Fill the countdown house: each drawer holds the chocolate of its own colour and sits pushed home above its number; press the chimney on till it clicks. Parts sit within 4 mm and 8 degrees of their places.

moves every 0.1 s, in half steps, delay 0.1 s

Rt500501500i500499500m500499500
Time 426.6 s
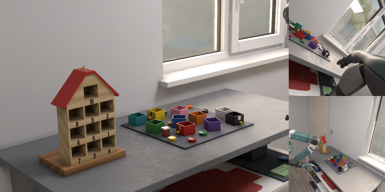C516 R625640625485588545482453586096t515488623i521606624m504606625e626544638

R493498505494498497500t500512501i500488501m500488500
R483494514486494495500t500511501i500486501
R465478527475488492500t500514501i500487500m500488500
R448454537465484487500t500513500i500488500m500488500
R442428537461482484500t500512500i500488500m500488500
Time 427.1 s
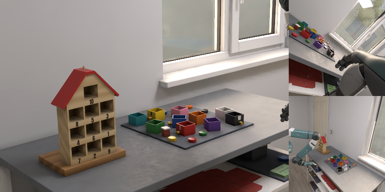C516 R618635630488595528473470591070t515504625i521588625m504591625e620521638

R443410533462482482500t500512500i500488500m500488500
R443400527463484482500t500511500i500488500m500488500
R443394525465484483500t500510500i500488500m500488500
R448394519469486485500t500509500i500488500m500488500
R454392518473488485500t500510500i500495500m500489500
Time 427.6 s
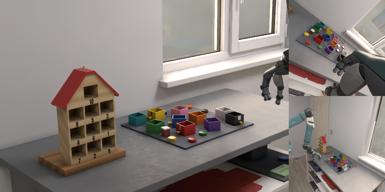C516 R605612636500600498458502591037t515520625i521570625m504573625e618475621

R462402515479490488500t500509500i500495500m500494500
R469418511483492490500t500504500m500496500
R477442508489496493500i500498500
R485464505492498495500t500505499i500496499m500497499
R492484503496498498500t500502500i500500499m500499500
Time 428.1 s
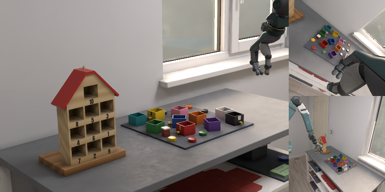C516 R598590638510598483452519586021t515528625i521564626m504564626e625452596

R496494502i500501500
Rm500501500
hold
hold
B500500495
B500500482
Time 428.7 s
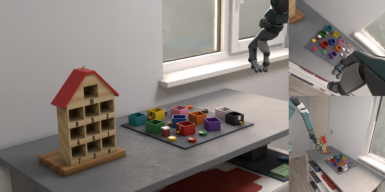C516 R597589638510598482452521585019t515530625i521564625m504564625e626451595

B500500465
R502500502 B500500450
B500500439
R502500500 B500500433
B500500434
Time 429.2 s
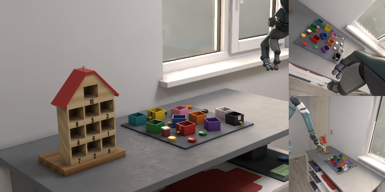C516 R613589647507598481467521592019t515530625i521564625m504564625e636451600

B500500440
R500500500 B500500449
B500500464
B500500481
R498500500 B504500495
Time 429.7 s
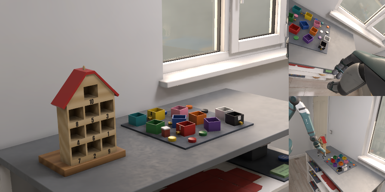C516 R633589654503598480484521597019t515530625i521564625m504564625e645451603

B515500501
B530500501
B543500501
B552500501
B557500500
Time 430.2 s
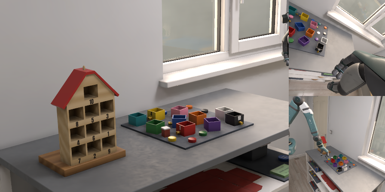C516 R628589664503598480485520597019t515530625i521564625m504564625e639451613

B558500500
B555500500
B548500500
B536500500
B522500500
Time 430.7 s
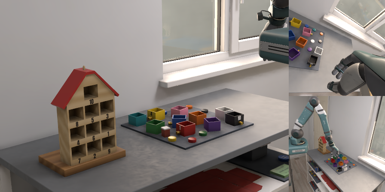C516 R614589692504598479485521597019t515530625i521564625m504564625e626451640

B508500502
B501500514
B499500532
R496500498 B500500548
B500500554
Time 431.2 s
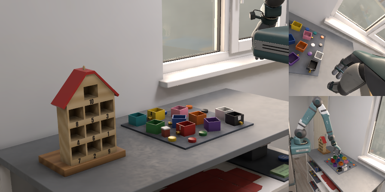C516 R608589695504598480480521596019t515530625i521564625m504564625e621451644

B500500551
B500500538
B500500519
hold
R502500504
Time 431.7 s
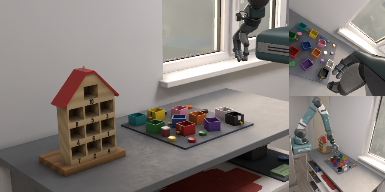C516 R591589688507598481466521592019t515530625i521564625m504564625e613451641

hold
hold
hold
hold
R500502500
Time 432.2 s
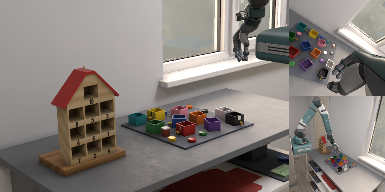C516 R592589689507598481466521592019t515530625i521564625m504564625e613451641

R500510500e500510500
R500522500e500524498
R500534500e500536498
R500544500e500544504
R500554500e495550512
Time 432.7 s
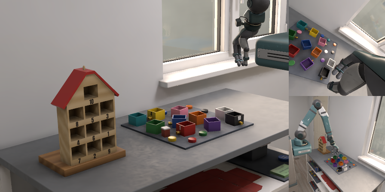C516 R592596689507598481466521592019t515530625i521564625m504564625e613458642

R500550500e497546508
R500542500e500542502
R500538500e500540500
R500536500e500538498
R500538500e500538498
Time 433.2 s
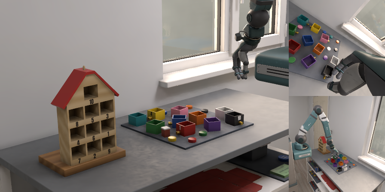C516 R592607689507598481466521592019t515530625i521564625m504564625e613467643

R500540500e500540498
R500542500e500542500
R500540500e500540500
R500538500e500538498
R500538500e500540498
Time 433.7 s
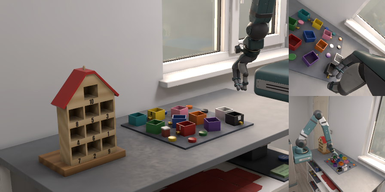C516 R592620689507598481466521592019t515530625i521564625m504564625e613481643

R500536500e502538496
R500528500e505534488
R502516500e505520490
hold
R500500500
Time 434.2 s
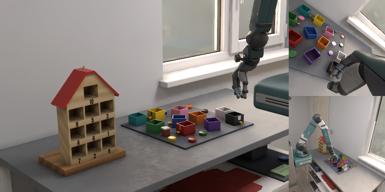C516 R592625689507598481466521592019t515530625i521564625m504564625e613487641

hold
hold
hold
R486500499498490496500
R466498499499476492500
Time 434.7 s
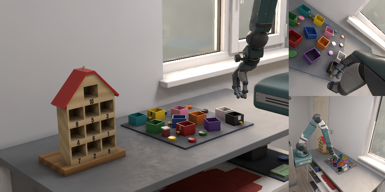C516 R591625689508598481465521591019t515530625i521564625m504564625e613487641

R438494498497458488500
R416492496496442484500
R402492495496434482500
R394492492496430480500
R390494492496430482500
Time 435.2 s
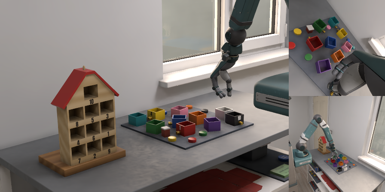C516 R570623689533594489427533560019t515530625i521564625m504564625e602490640

R390494490496430482500
R390496490498430482500
R390500490498432484500
R391502488498432484500
R391504488496432484500
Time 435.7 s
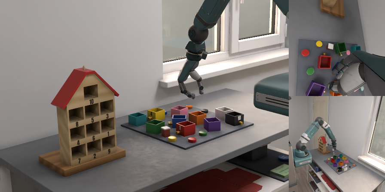C516 R542622688549586514413549503019t515530625i521564625m504564625e586499641

R392508490496434484500
R394514490495436485500
R396518490495438487500
R402520493495440487500
R416522494495448489500
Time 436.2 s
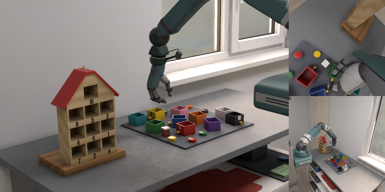C516 R516625686546581537431558457019t515530625i521564625m504564625e571512642

R434522496497458494500
R458520498498474496500
R480516500498488498500
R494510501500496500500
R500504500
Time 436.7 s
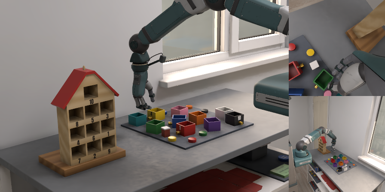C516 R503631686539580546450560438019t515530625i521564625m504564625e561528642

hold
hold
R513504485500498500500
R529510469
R541514454500496500500
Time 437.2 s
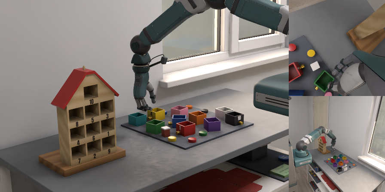C516 R505631684538580547450560438019t515530625i521564625m504564625e561527641

R543520450500494500500
R527528470
R502532500500500500500
R475540532500502500500
R457546552500504500500
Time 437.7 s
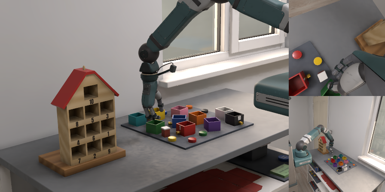C516 R510638677537580548451560437019t515530625i521564625m504564625e562522638

R461556547500504500500
R475562530
R489550513
R496532504
R500514502
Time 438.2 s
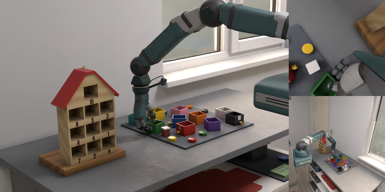C516 R503653686538580547450560438019t515530625i521564625m504564625e557543644

R500504500
hold
Rt500506500i500495500m500495500
hold
Rt500506500i500495500m500495500
Rt500506500i500495500m500495500
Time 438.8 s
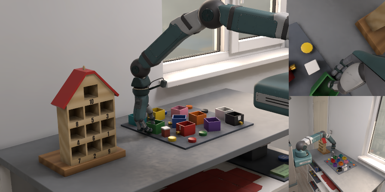C516 R503653686538580547450560438012t515534625i521561625m504560625e557543644

Rt500505500i500495500m500495500
Rt500500499m500495500
Ri500501500m500495500
Rt500505499i500498500m500500499
R500496500i500498499
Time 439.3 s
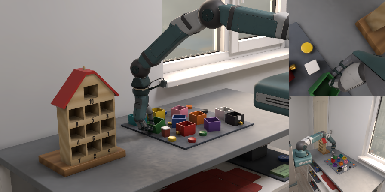C516 R503653686538580547450560438003t515536624i521556626m504554626e557543644

R500482500i500497499m500502500
R500464500t500503499
R502446500m500499499
R502440500m500498499
R500450500
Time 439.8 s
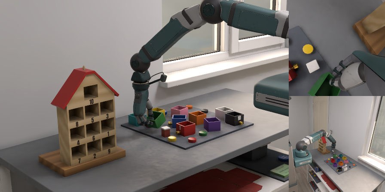C516 R503646686538580547450560438001t515539624i521556625m504556625e558538643

R500470500
R498486502
hold
hold
hold
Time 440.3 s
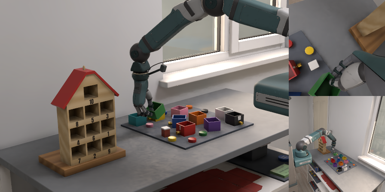C516 R503639686538580547450560438001t515539624i521556625m504555625e559533643

R501500494500512500500
R501502488500526500500
R502504480500546500500
R502504474500562500500
R501506470500572502500
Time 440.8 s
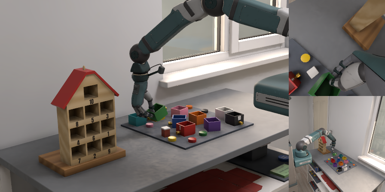C516 R503639681551580532433560457001t515539624i521556625m504555625e559533642

R503508468500578502500
R505508466500580502500
R505508468500580502500
R507508469500582502500
R509510467500582502500
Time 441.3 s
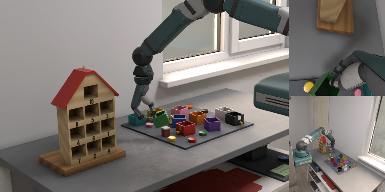C516 R505642671558581490421559515001t515539624i521556625m504555625e559529640

R509514467498580502500
R509516467498580502500
R511522467498578502500
R511526469498572502500
R509532473498558500500
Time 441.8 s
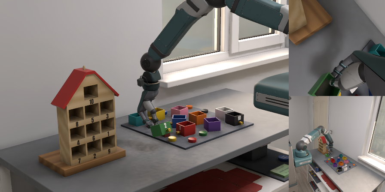C516 R507647660535581453450558564001t515539624i521556625m504555625e560525639

R506536480498544500500
R503532490500524500500
R502524496500510502500t501502500
R502514498t500501500i500499500m500499500
R502506500500500500500t500499500i500501500m500501500
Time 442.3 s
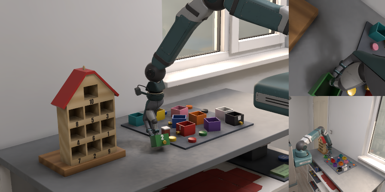C516 R507655657524581446465559573002t515539625i521556626m504555625e559528638

Rt500497500i500503500m500504500
Rt500495500i500506500m500506500
Rt500488499i500512499m500510500
Rt500490500i500508500
Rt500494500
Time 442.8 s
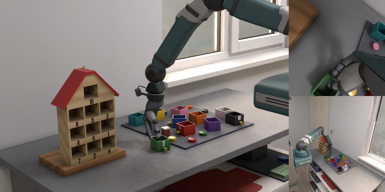C516 R507655657524581446465559573022t515529624i521566625m504565625e559528639

R500498500t500495500i500504500m500505500
R502484500t500493500i500506500m500507500
R512466503502502504500i500506500
R539452512508506517500
R568448521515510528500
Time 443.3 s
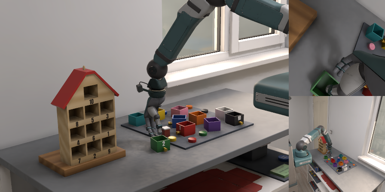C516 R511649659518584448464554576037t515521624i521573625m504573625e563520638

R592458529521514534500
R603474532526518539500
R607488532528520539500
R610496531531520537500
R610502531533522537500
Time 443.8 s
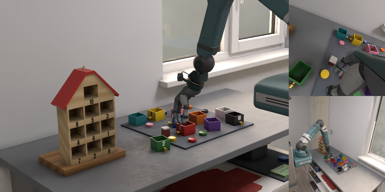C516 R533642667483593468463524590038t515520624i521573625m504573625e577504640

R604508530533522533500
R586516526530520527500
R566522520522516520500
R541524514515510511500
R519522508508506505500
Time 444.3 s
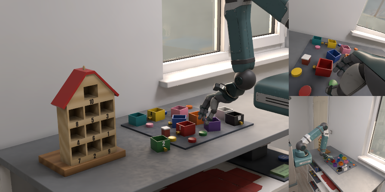C516 R555645674456590498477491597038t515520624i521573625m504573625e582514655

R508514503502502502500
hold
hold
hold
R487506513
R476516524
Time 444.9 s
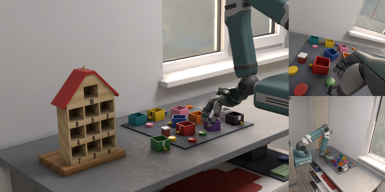C516 R556647675455589499479490597038t515520624i521573625m504573625e581517657

R478534522
R487548513
R495542506
R500526502t500507500i500495500m500495500
R502512500
